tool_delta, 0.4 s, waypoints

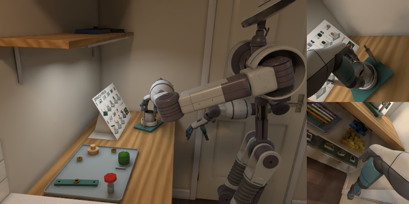R 359 803 1594, 10 99 5, -97 9 23, 119, tips 21 -14 152, 30 130 154, 6 130 155. L -6 590 1549, -1 100 0, 74 1 -68, 65, tips 21 -16 153, 30 -100 154, 5 -102 154. Base. Camera 1555, 1 31 95, 100 -3 0

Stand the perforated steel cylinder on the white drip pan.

R500500500t500500500i500500500m500500500 L475505462500500497515t500508500i500491500m500491500 B500500500
